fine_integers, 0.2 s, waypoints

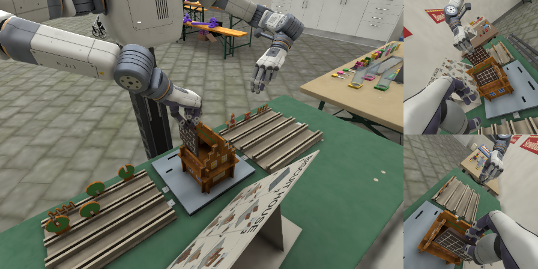R 491 -113 267, 1 3 -100, 9 100 3, 2, tips 15 38 124, 24 55 126, 6 55 125, -10 42 56, -22 42 51. L 478 199 273, 6 -21 -98, -25 94 -22, 31, tips 15 -24 124, 24 -71 125, 6 -70 126, -10 -40 66, -21 -39 59. Base. Camera 914 -356 618, -64 44 -63, 59 81 -4
49064,-11342,26739,1418,31288,469,188,1506,3788,12427,2383,5461,12552,584,5491,12522,-1002,4210,5620,-2184,4171,5119,47776,19904,27340,-4062,30679,-3423,3119,1463,-2404,12416,2384,-7050,12481,626,-6996,12558,-985,-4017,6602,-2102,-3937,5927,0,0,0

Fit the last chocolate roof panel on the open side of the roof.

49048,-8953,25353,71,31323,514,1,1714,5493,11814,2188,4591,12209,544,4739,12176,-952,4088,5742,-2110,4042,5249,47780,19918,27370,-4061,30672,-3438,3189,1456,-2416,12417,2382,-7056,12479,623,-7003,12555,-992,-4016,6602,-2155,-3938,5867,0,85,4
